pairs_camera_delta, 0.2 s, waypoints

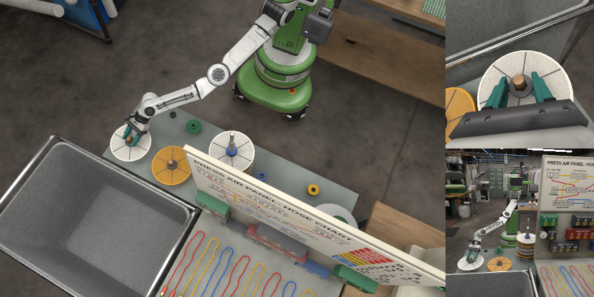R -447 -38 1594, -53 77 36, -73 -63 26, 49. Base. Camera 1548, -1 -37 -93

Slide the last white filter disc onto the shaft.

position x=+1 y=-15 z=-38 rotation rx=+0.1 ry=+0.0 rz=+0.1 grip=-10 | base forward=+0 left=+0 turn_left=+0.0
